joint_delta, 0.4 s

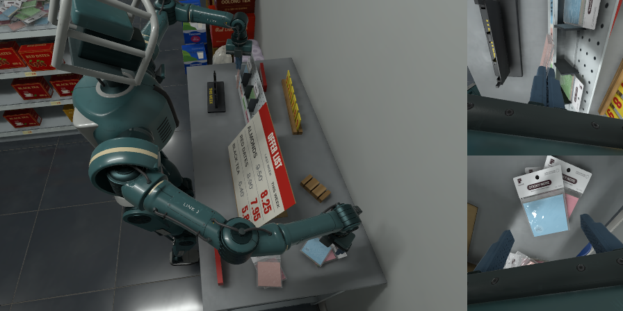R joints 82 41 -95 52 -87 77 -30, 590 -375 105, 1 3 -100, 66 -76 -1, 98. L joints 99 75 -102 96 -88 86 -84, 433 438 192, -1 0 -100, 97 -26 -1, 0. Torso joints 485. Base. Camera 259 -604 993, 8 56 -82, 99 -14 0

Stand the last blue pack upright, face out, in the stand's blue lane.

R483483492473490491501500 L501501501503500501501499
